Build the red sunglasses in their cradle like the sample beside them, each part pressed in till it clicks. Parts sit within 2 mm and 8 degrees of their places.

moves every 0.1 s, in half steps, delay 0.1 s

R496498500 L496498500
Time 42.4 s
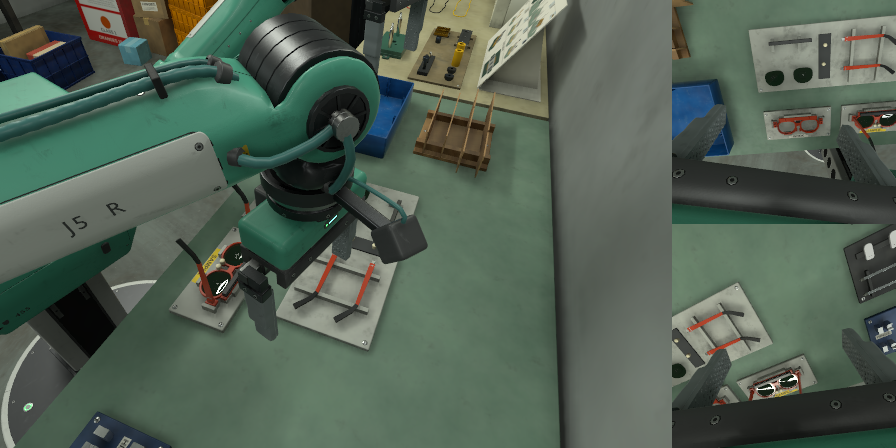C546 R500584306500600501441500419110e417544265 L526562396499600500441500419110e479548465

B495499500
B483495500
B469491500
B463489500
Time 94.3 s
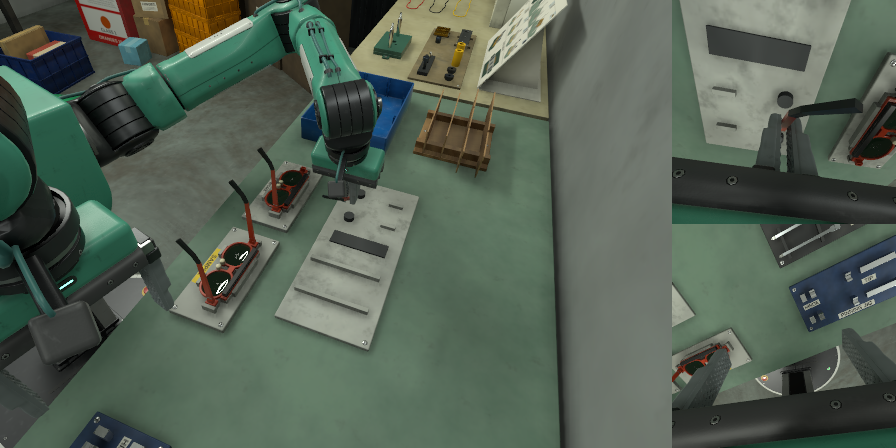C546 R456584289500600501441500419110e376542243 L514622385508598520406501535007e485570461

L482482571465500515500
L484482571465500515500
L482482571465500513500
L482480569465500513500
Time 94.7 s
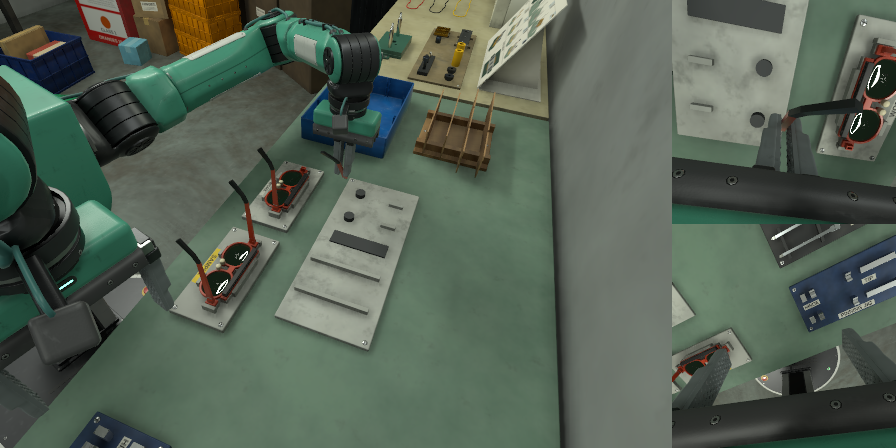C546 R456584289500600501441500419110e376542243 L511618401498600493406500535007e473587482

L477482564465500513500
L469484558465500513500
L458490547465502513500
L445494536465502515500
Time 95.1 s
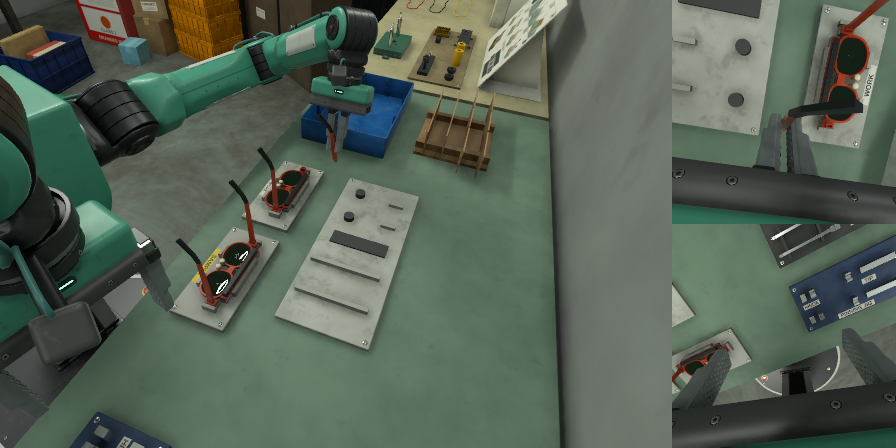C546 R456584289500600501441500419110e376542243 L506615414489594467406501535007e461606494

L436498525467500515500
L432500521467500513500
L445510514473502510500e442554517
L467524507485500507500e455528514
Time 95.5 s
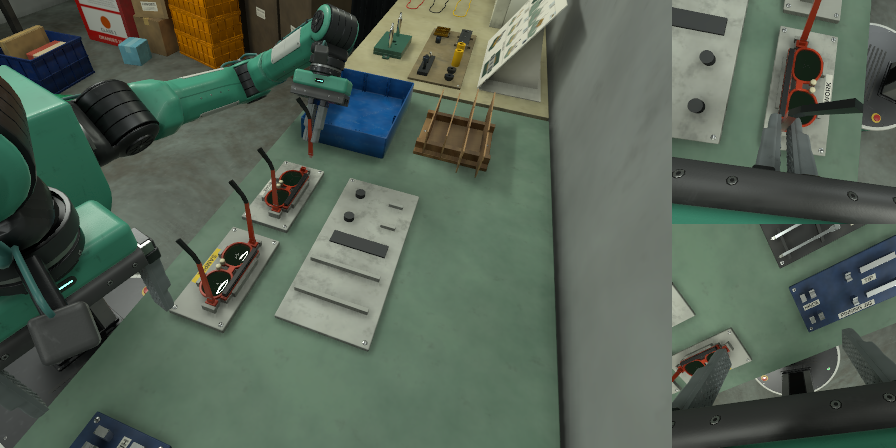C546 R456584289500600501441500419110e376542243 L493615419480582446406501535007e449623499

L486526501496500504500
hold
L498502500
hold
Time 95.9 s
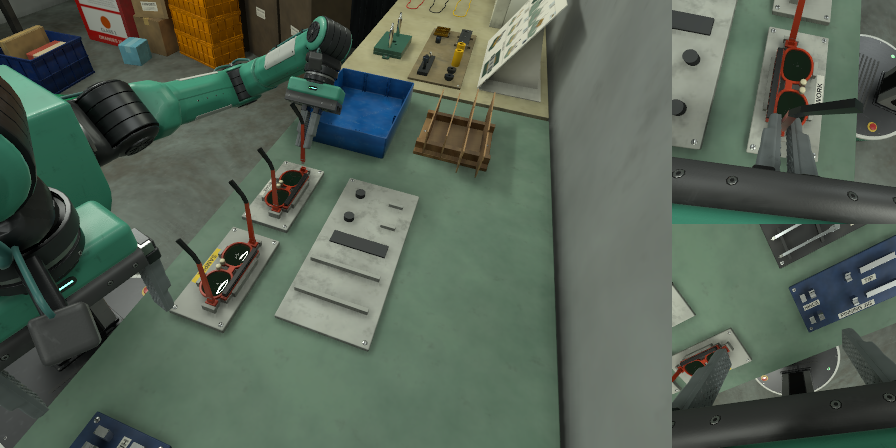C546 R456584289500600501441500419110e376542243 L490619420478579442406500535007e442627501

hold
L498504500
L500510500500498498500
L500512500
L498508502
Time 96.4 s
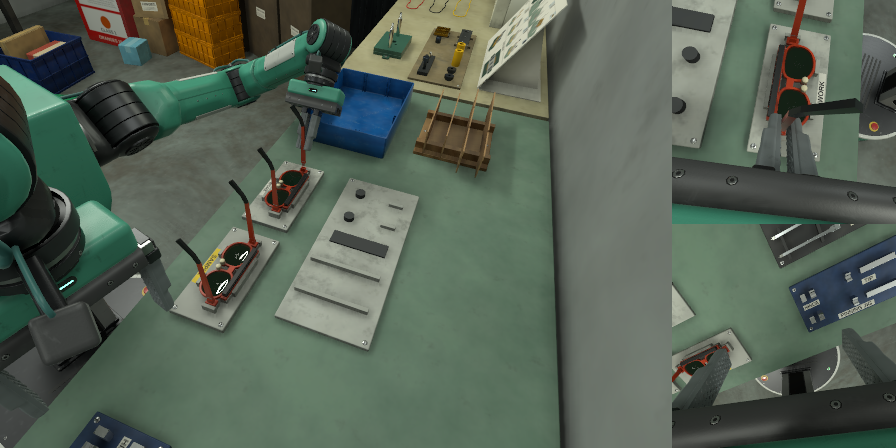C546 R456584289500600501441500419110e376542243 L491621420479579442406500534007e442628501

L498506500
L498506500
hold
hold
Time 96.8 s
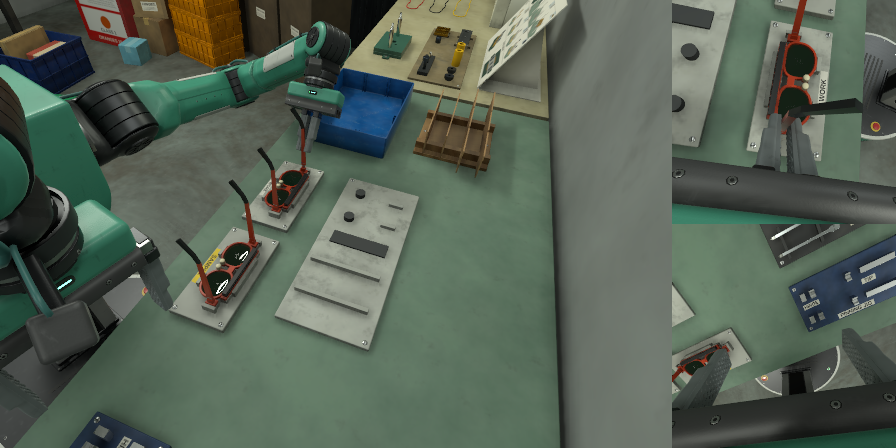C546 R456584289500600501441500419110e376542243 L491622420479579442406501534007e441628501

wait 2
L498500498
L498492498
L498488500
L496488500
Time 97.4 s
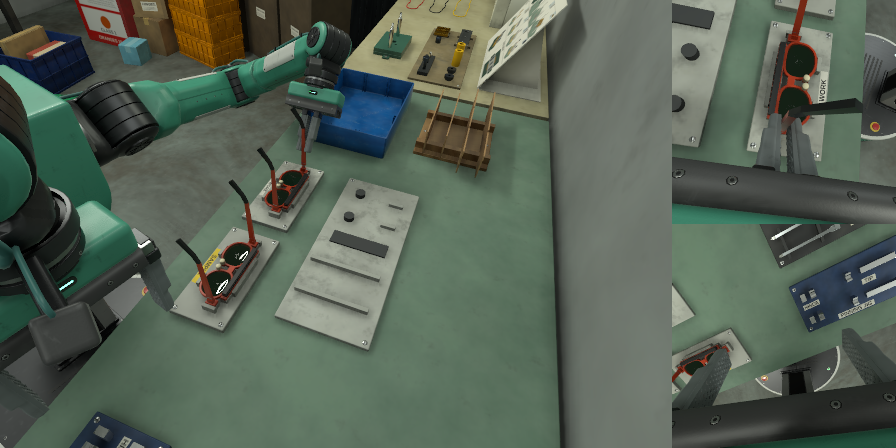C546 R456584289499600501441500419110e376542243 L491622420479579442406500534007e441628501

hold
L498498500
L498500500
hold
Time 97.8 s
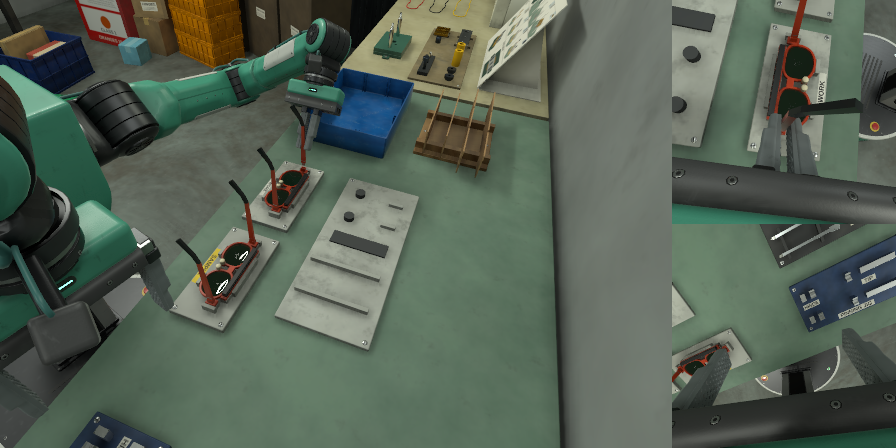C546 R456584289500600501441500419110e376542243 L491620420479579442406501534007e441627501

hold
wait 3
L496502500
L496506500
L498508500
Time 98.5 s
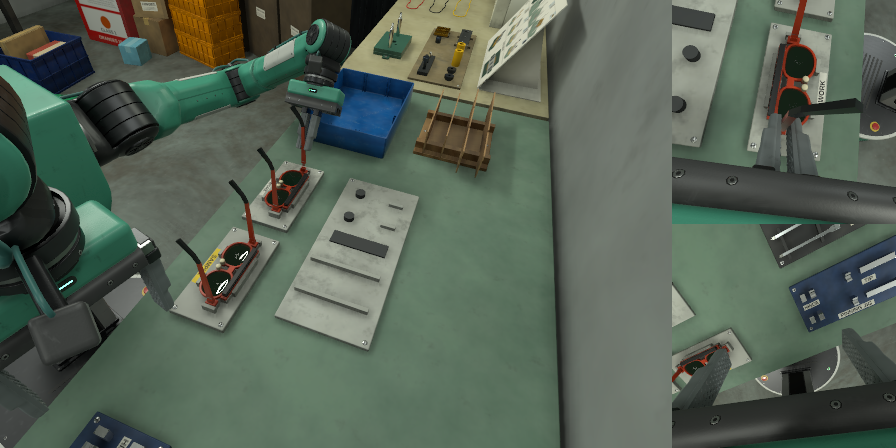C546 R456584289500600501441500419110e376542243 L491621420479579442406500534007e441628501

L498506500
L498504500
hold
hold
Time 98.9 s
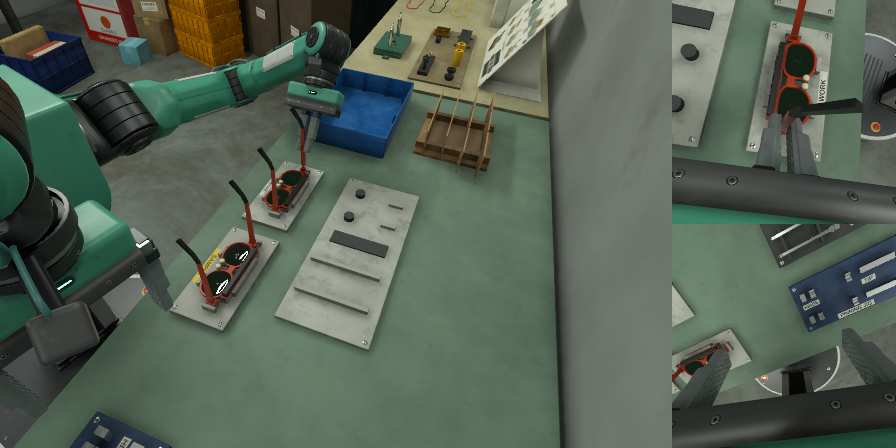C546 R456584289500600501441500419110e376542243 L490622420479579442406501534007e440628501

L498498500
L498492498
L498488498e510498497
L496486500e508502497
L496492500
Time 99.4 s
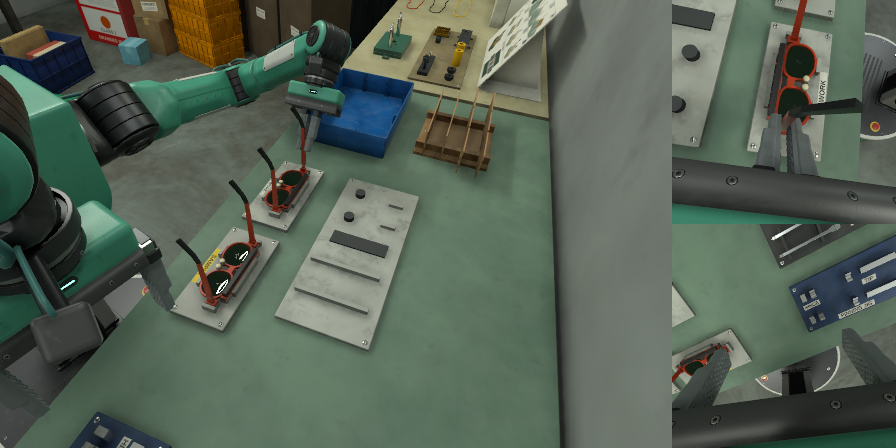C546 R456584289499600501441500419110e376542243 L491621420479579442406500534007e441628501

L498498500
hold
L498500500
hold
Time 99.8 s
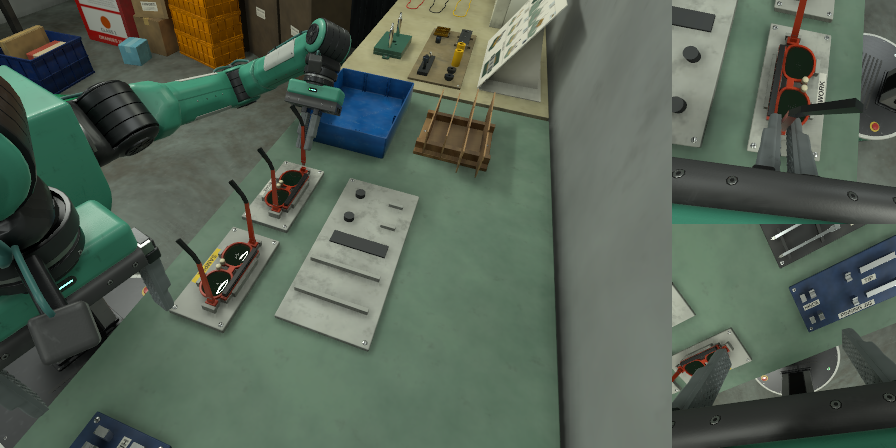C546 R456584289500600501441500419110e376542243 L491620420479579442406500534007e442628501

hold
hold
L498500500500498500500
L498504500
L498506500
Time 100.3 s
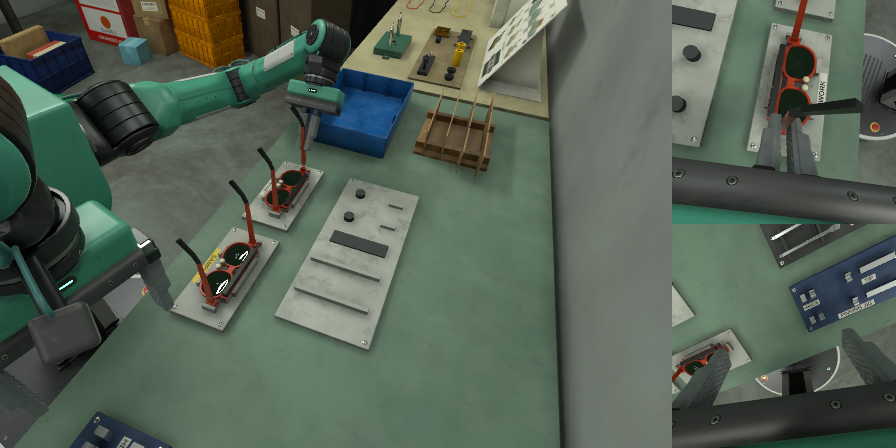C546 R456584289500600501441500419110e376542243 L491621420480579442406500533007e441628501

L496506500
L496506500
hold
hold
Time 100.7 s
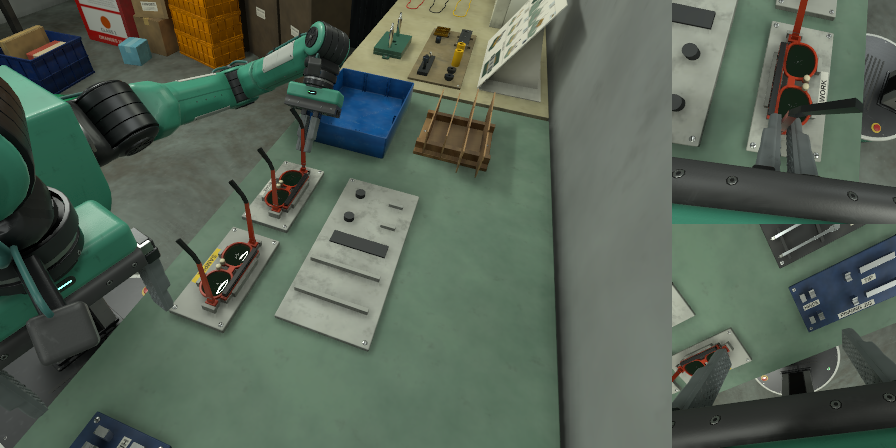C546 R456584289500600501441500419110e376542243 L490622420480579442406501533007e440629501

hold
L498498500
L498492500
L498488500
L496486498
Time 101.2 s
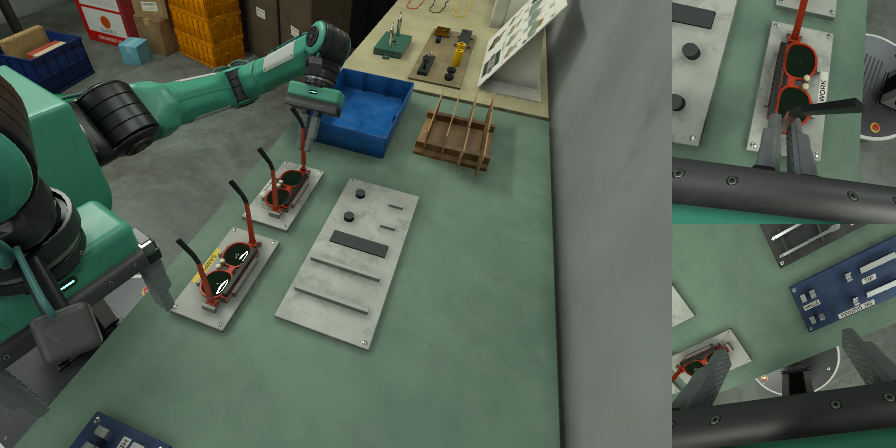C546 R456584289499600501441500419110e376542243 L491621420480579442406500533007e441628501

L496492498
L498498500
hold
hold
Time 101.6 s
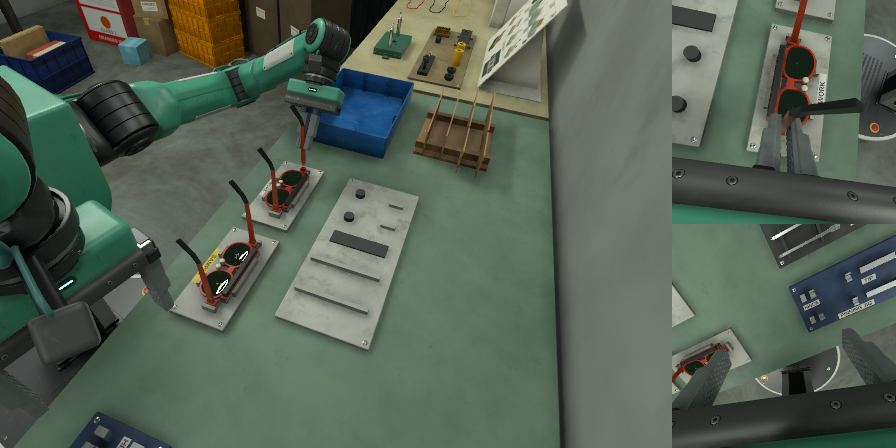C546 R456584289500600501441500419110e376542243 L491620420480579442406500533007e441628501

hold
L496502498
L496506498
hold
hold
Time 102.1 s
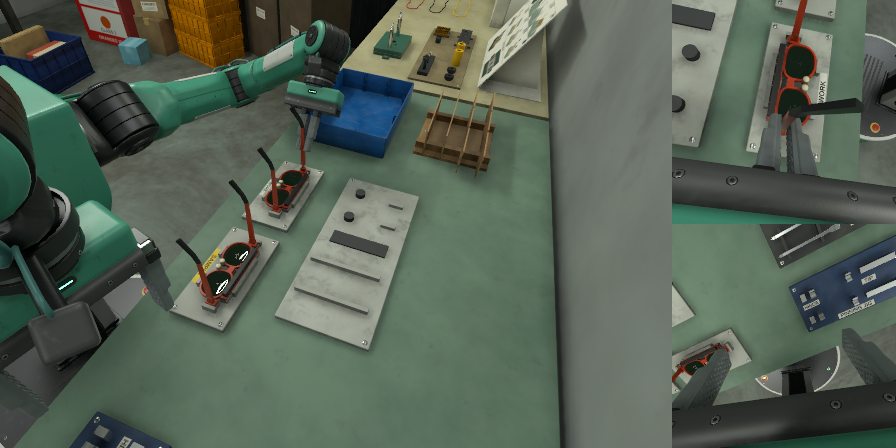C546 R456584289500600501441500419110e376542243 L490621420480579442406500534007e441628501

hold
L498500500
L500502500
L498506500
L498506500
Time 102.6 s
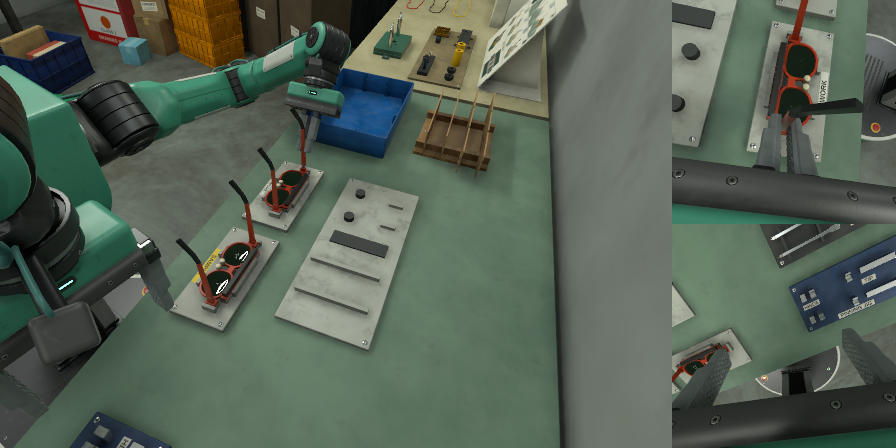C546 R456584289500600501441500419110e376542243 L491622420480579442406500533007e441628501

L498504500
hold
hold
hold
L496506500
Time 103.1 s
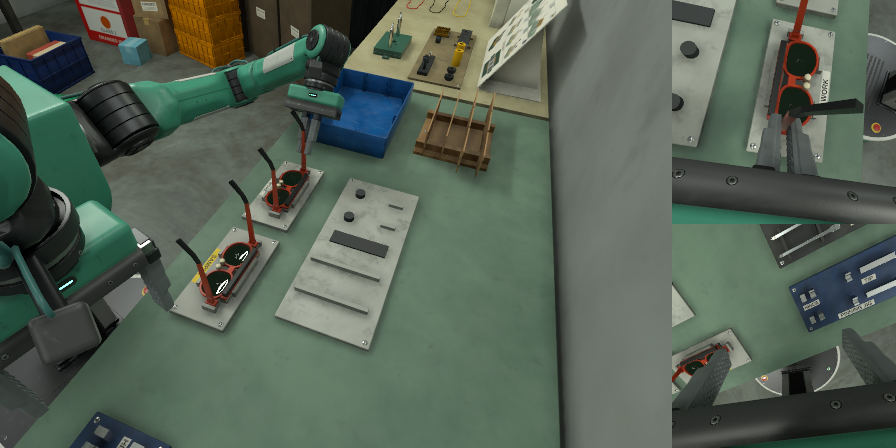C546 R456584289500600501441500419110e376542243 L491623420480579442406500533007e440628501

L496514498
L496518498e496512498
L498524498e496512498
L498526498
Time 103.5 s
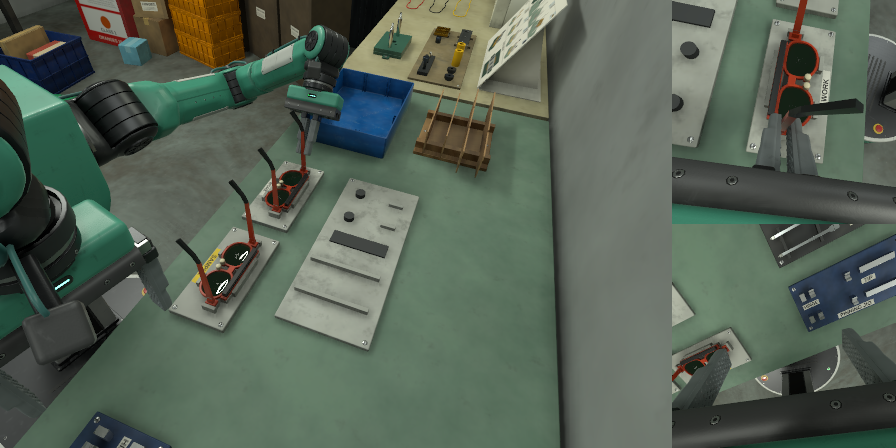C546 R455584289500600501441501419110e376542243 L491624420481578441406502533007e439629501

hold
hold
L498514498
L498504500504500500515
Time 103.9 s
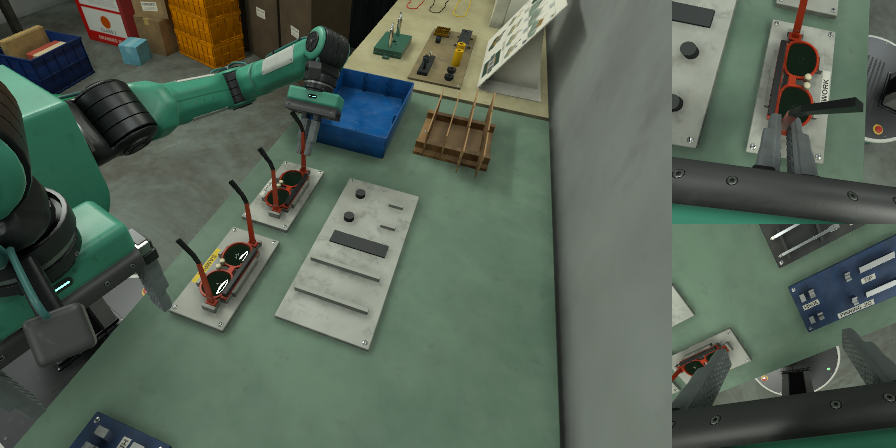C546 R455584288500600501441501419110e376542243 L491624420480578441406501533007e439630501

L498502500
hold
hold
L496492502
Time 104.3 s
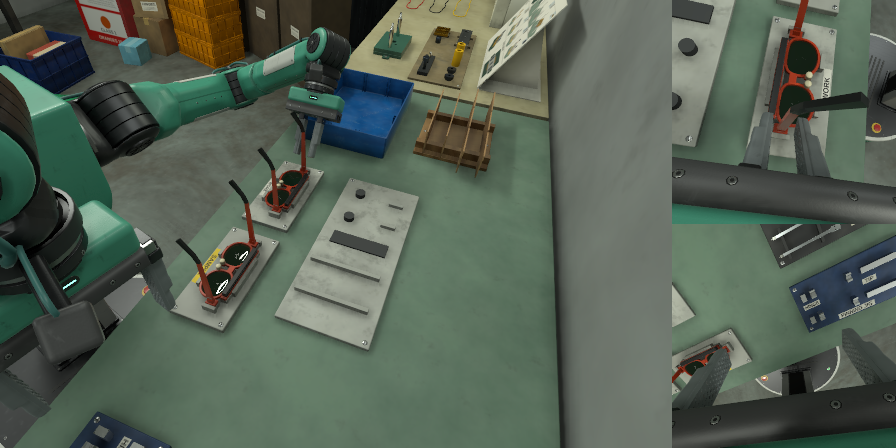C546 R456584289499600501441500419110e376542243 L491624420480579442406500533022e440629501

L503474514
L510452531e508474505
L513430543e511456507
L514416547500500500538e520450504
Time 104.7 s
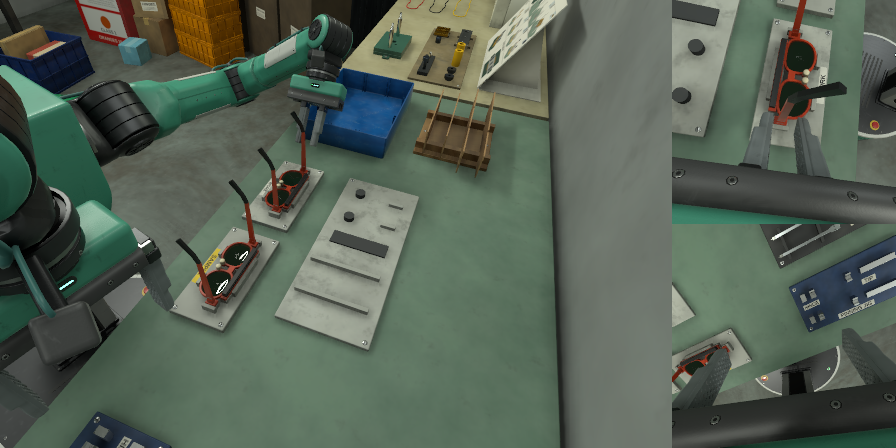C546 R456584289500600501441500419110e376542243 L492618424480579442406500533022e440627501

L513406543
L511406537
L508420529
L504440520e520464496
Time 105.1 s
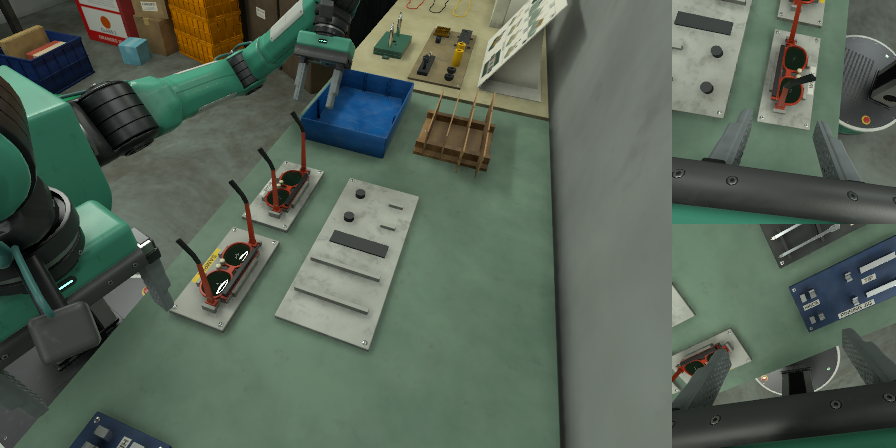C546 R456584289500600501441500419110e376542243 L495599433480579442406501533060e446618501

L501466512e506478500
Le502490500
hold
hold
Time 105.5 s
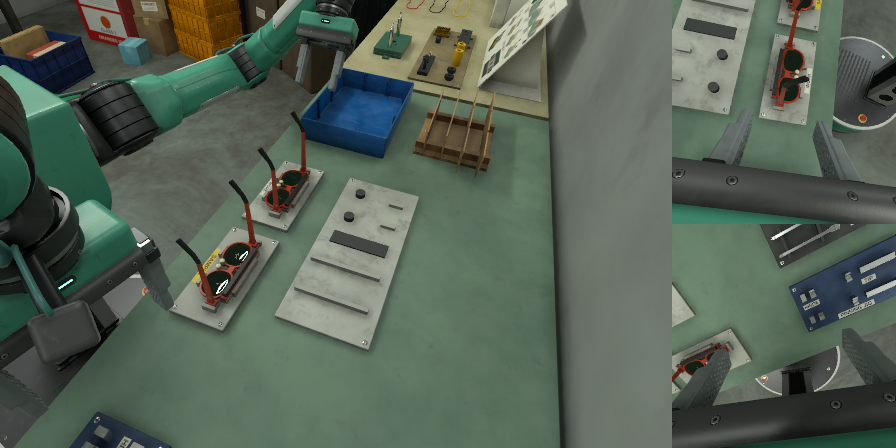C546 R456584289500600501441500419110e376542243 L496593435480579442406500534060e448613501

hold
hold
hold
hold
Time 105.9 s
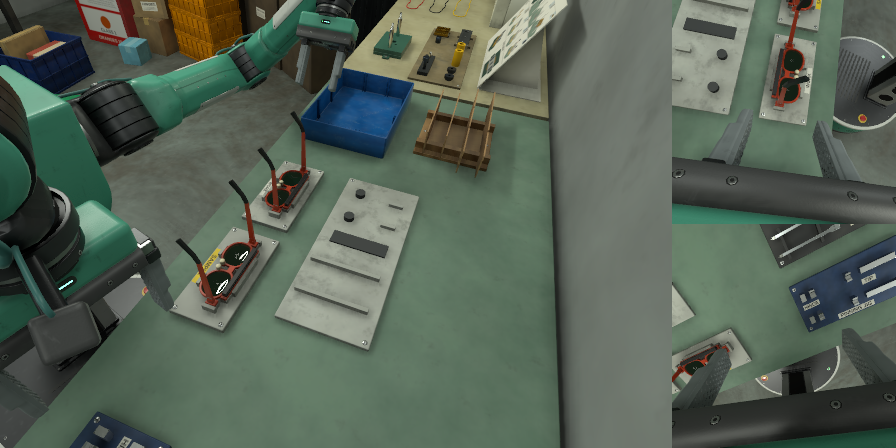C546 R456584289500600501441500419110e376542243 L496593435480579442406500534060e448613501

hold
hold
hold
hold
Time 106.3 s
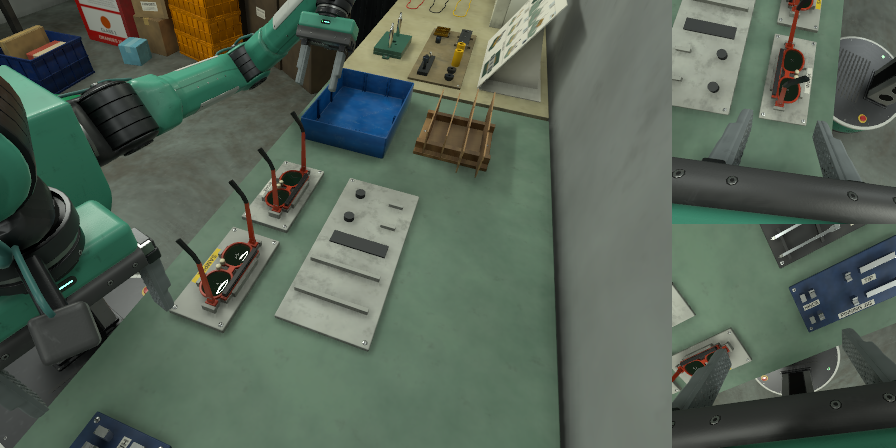C546 R456584289500600501441500419110e376542243 L496593435480579442406500534060e448613501

done
